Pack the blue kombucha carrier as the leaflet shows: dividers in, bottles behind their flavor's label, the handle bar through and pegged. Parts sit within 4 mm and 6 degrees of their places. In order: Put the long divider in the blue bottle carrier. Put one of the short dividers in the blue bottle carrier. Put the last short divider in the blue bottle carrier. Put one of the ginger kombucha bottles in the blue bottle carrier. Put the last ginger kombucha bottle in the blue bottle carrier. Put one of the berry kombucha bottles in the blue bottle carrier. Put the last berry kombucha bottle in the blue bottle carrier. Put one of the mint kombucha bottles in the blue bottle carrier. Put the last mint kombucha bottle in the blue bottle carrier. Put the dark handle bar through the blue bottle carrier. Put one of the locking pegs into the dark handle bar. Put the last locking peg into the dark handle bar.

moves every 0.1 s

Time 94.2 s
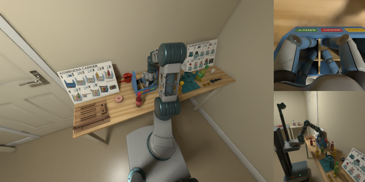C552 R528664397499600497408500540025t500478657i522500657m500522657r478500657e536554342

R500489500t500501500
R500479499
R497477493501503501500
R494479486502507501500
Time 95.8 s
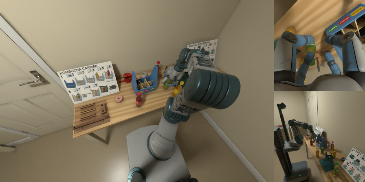C552 R562627374491596525456474586045t500468657i532500657m500532657r468500658e548548291

R552497505505516503500
R552499507505515503500
R549501509505514503500
R546502509504513503500
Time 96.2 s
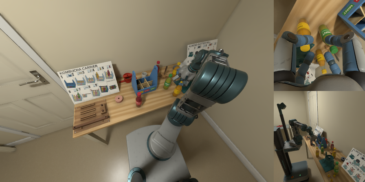C552 R584627377492594533477466591045t500468657i532500657m500532657r468500658e554546295

R537502506503510502500
R526501504502506501500
R513500502
R504500501501501499500
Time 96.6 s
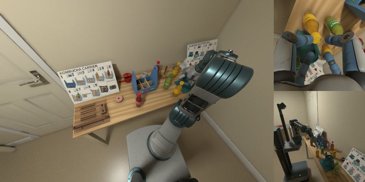C552 R593628378493593536484464592045t500468657i532500657m500532657r468500658e560546299

hold
hold
hold
R500507499
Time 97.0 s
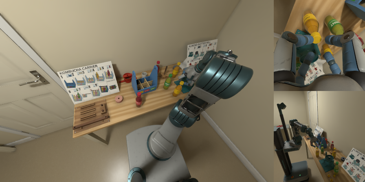C552 R593628379494593536484463592045t500468657i532500657m500532657r468500658e559546299

R500514499
R500517500
R499516500
R499515499
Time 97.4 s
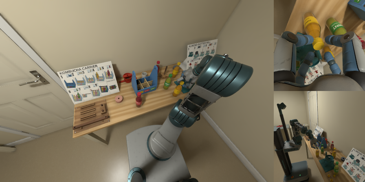C552 R593635378494593536484463592045t500468657i532500657m500532657r468500658e560546300

R499513499
R500508499
hold
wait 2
R501500501
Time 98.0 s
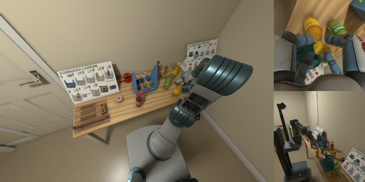C552 R593638378494593536484463592045t500468657i532500657m500532657r468500658e561546301

Rt500505500i494500500m500495500r506500500
Rt500512500i488500500m500489500r512500500
Ri488500500m500489500r512500500
Rt500502499i496500498m500497499r505500498
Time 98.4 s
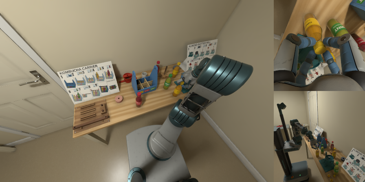C552 R593638378494593536484463592029t500476658i523500658m500525658r477500658e561546302

Rt500509494i483500491m500483491r516500491
Rt500520488i469500480m500469480r530500481
R500498500
R500490500500498500500t500517491i473500484m500473484r525500485
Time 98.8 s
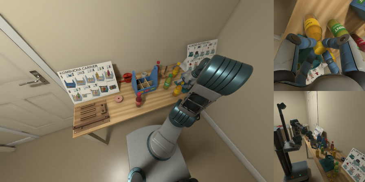C552 R593638378494593536484464592025t500478655i522500656m500522656r480500656e561546302

R497482500500496500500i473500484r525500485
R489478499500493500500m500474485
R478475498500489500500t500518491i471500483m500472484r527500484
R466473498500486501500t500521489i467500479m500468480r531500480
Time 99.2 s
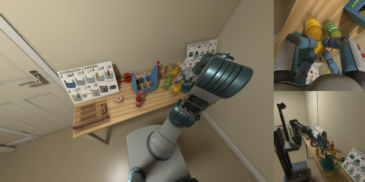C552 R588630378491593535475464590025t500478655i522500656m500522656r480500656e559546298

R457473498500484501500t500523487i464500475m500465477r534500477
R452475500500482501500t500525486i462500473m500463475r536500475
R450477501499481501500t500524486
R449479503499481501500
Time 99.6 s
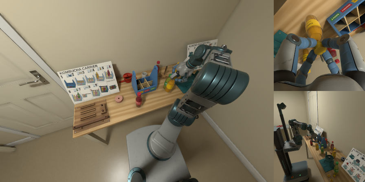C552 R569619378482593531454464581024t500478655i521500656m500522655r480500656e554546294

R448482505499481501500
R447484507500481501500
R448486509500481501500
R448488512500481501500
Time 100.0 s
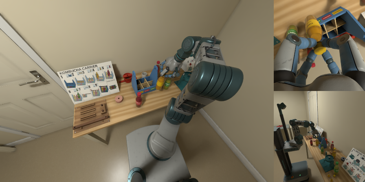C552 R547612380474593524434464566024t500478655i521500656m500522655r480500656e552546297

R448490516499481501500
R449493520499481501500
R451496523500481501500
R452500526500481501500
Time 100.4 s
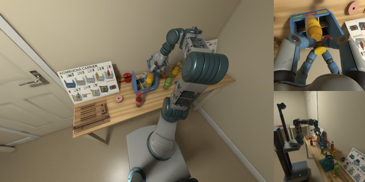C552 R525610388468594515418465546024t500478655i521500656m500522655r480500656e550546311

R454502528500482501500
R457506529500482501500
R461508528501483501500
R469507523501487501500
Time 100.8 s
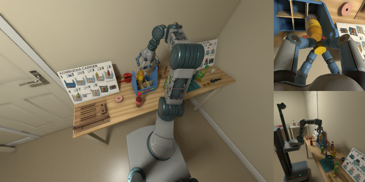C552 R507612399465594505409465523024t500478655i521500656m500522655r480500656e545550333

R479505516500491501500
R491502508500495501500
hold
hold
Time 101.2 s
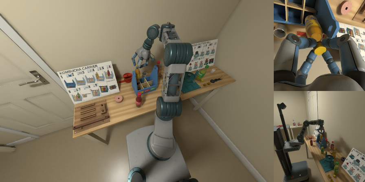C552 R501614404464593502408464515024t500478655i521500656m500522655r480500656e542554341

Ri462499473m501464475r535499476
R500499500
R499502500500500499500i462499473m501464475r535499476
R498506500500500498500i462499473m501464475r535499476
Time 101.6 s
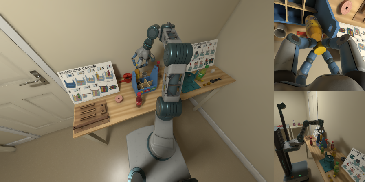C552 R501614404465594502408465515024t500478655i521500656m500522655r480500656e542553341

R498510499500500498500i462499472m501464475r535499475
R499511499i462499472m501464475r535499475
R500514499500500499500i462499472m501464475r535499475
R500519500i462499473m501464475r535499476
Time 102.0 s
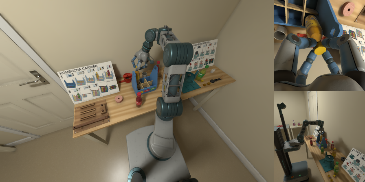C552 R500620404467594502407467515024t500478655i521500656m500522655r480500656e541552339

R500524500i462499473m501464475r535499476
R501526500i462499473m501464475r535498476
R501526499i462498473m501464475r535498476
R501523499i462498472m501464475r535498475
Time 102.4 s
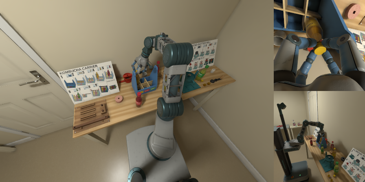C552 R500632404467594501407467515024t500478655i521500656m500522655r480500656e541552339

R500515499i462498472m501464475r535498476
Ri462498472m501464475r535498475
R500500500i462498472m501464475r535498476
Ri462498472m501464475r535498476
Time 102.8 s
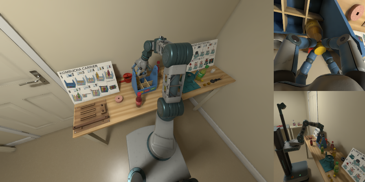C552 R500636404467594502407467515024t500478655i521500656m500522655r480500656e541553339

Ri462498472m501464475r535498476
R500499499t500518490i470499481m501471483r528498483
Rt500506497i489499495m500490495r510499495
Rt500499500i501500500m500501500r499500500
Rt500498500i502500500m500502500r498500500
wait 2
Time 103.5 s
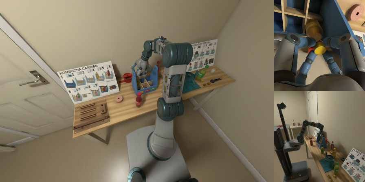C552 R500636404467594502407467515030t500475656i524500657m500525656r477500656e541553339

R500498500
R500489500
R501479500500501499500
R506477501502504497500t500501500i499500499
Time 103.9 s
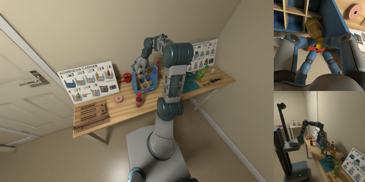C552 R501630404468595503407468516030t500475656i524500656m500524656r477500656e541552338

R512479502503507495500t500500501i502500500m500501500r497500500
R522475505504510493500t500498501i503500501m500502501r496500501
R532469509505512492500t500497501i504500501m500503501r495500501
R538468512506513491500t500497501i503500501m500503501
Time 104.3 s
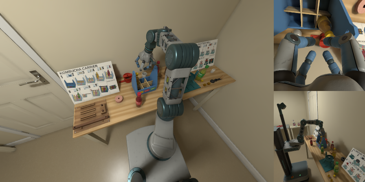C552 R512619407479597513407476528033t500474657i527500657m500526656r474500657e542549331

R541472514505512491500t500494501i506500501m500506501r494500501
R542477517505512491500
R544481519505512491500
R546487520505512491500
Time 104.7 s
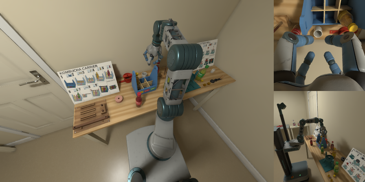C552 R530609414493597523411484543044t500468658i532500658m500531657r469500657e543548328

R547494521505511491500
R548502521505510492500
R548507520505509493500
R549511519504508493500
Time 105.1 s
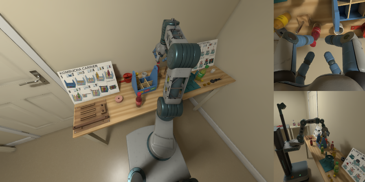C552 R550610423506596529416489554044t500468658i532500658m500532657r468500657e543549332

R548514519503507494500
R548516519502505495500
R548517518502504496500
R548518517502504497500
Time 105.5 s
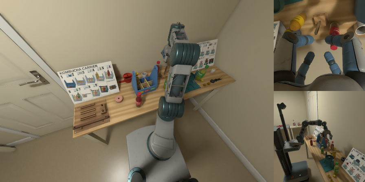C552 R571617431514594530420493560044t500468658i532500658m500532657r468500657e548553339

R547518517502503498500
R548518517502502498500
R548517517502502498500
R547516517
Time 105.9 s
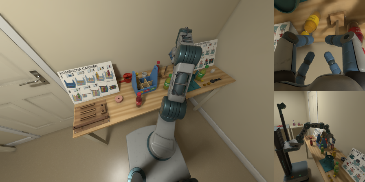C552 R591624438517593531422494562044t500468658i532500658m500532657r468500657e557559348

R544514517
R535510514
R525506510
R512502506
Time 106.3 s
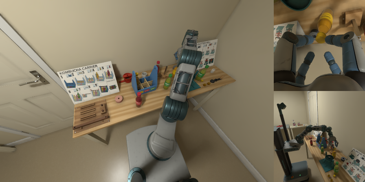C552 R604628443517593532422493562044t500468658i532500658m500532657r468500657e566568355

R504501502
hold
R500500500
hold
R500504500
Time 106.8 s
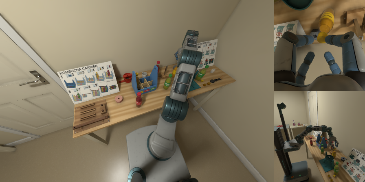C552 R604628444518593532422493562044t500468658i532500658m500532657r468500657e567569356

R500510500
R500515500
R499517500
R499516499
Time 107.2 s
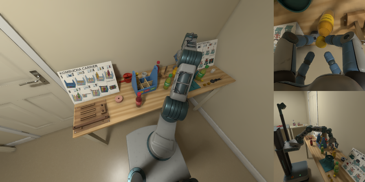C552 R604633444518593532422493562044t500468658i532500658m500532657r468500657e567569356

R499514499
R500511499
hold
hold
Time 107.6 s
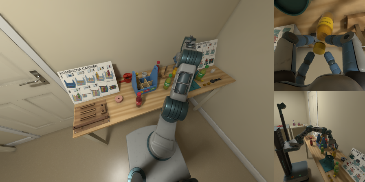C552 R604638443518593532422493562044t500468658i532500658m500532657r468500657e567569355

hold
R500501500
Rt500506500i493500500m500494500r506500500
Rt500512500i487500500m500488500r512500500
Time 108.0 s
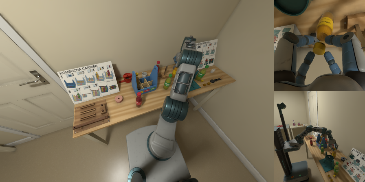C552 R604638443518593532422493562039t500471658i529500658m500529657r471500657e567569356

Rt500512500m500488500r512500500
Rt500504498i494500497m500494498r506500498
Rt500510494i482500490m500483491r518500490
Rt500519488i469500480m500470481r531500480
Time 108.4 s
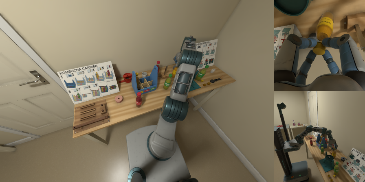C552 R604638443518593532422493562024t500479656i522500657m500522657r477500657e567569355

R500497500t500523486i463500475m500464476r536500475
R500486499t500523486i462500473m500463474r538500474
R500472499t500523486i461500472m500463473
R498458495
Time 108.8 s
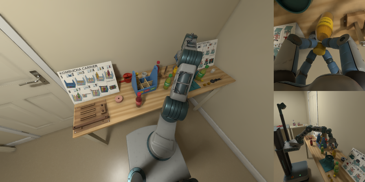C552 R604631443518593532422493562022t500480655i522500656m500521656r478500656e567568355

R497449491500499499500r537500473
R495446486500498499500m500463473
R492448482500497500500
R489452477500495500500
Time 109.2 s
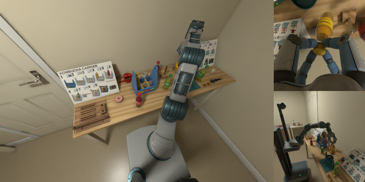C552 R602610437517593533420494559022t500480655i522500656m500521656r479500656e564563350

R486454473500494500500
R482458468499492500500
R478462466499490501500
R475468463499488501500
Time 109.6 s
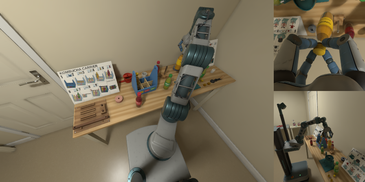C552 R594593424513593535413494549022t500480655i522500656m500521656r479500656e562554338

R472473461500486501500
R467479460500484500500e508486453
R464485460500483501500
R462492461499482501500
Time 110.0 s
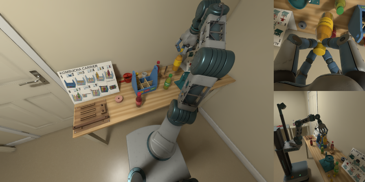C552 R580585408505593537404494528022t500480655i522500656m500521656r479500656e563548319

R461497463499481501500
R458502466499481501500
R459506468499481501500
R459509470499480501500
